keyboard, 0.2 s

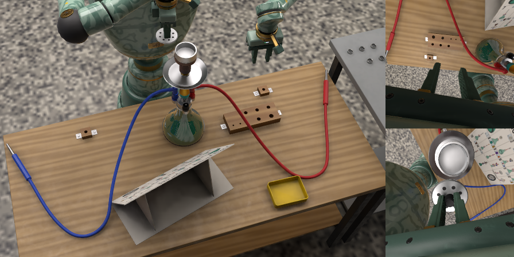R -46 1173 1130, 0 100 -1, 11 -1 -99, 17. L 272 1308 1144, 1 100 1, -98 1 -18, 36. Base. Camera 1719, 3 84 55, 100 -3 0

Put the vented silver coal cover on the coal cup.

R> d45 r7 s7 x17
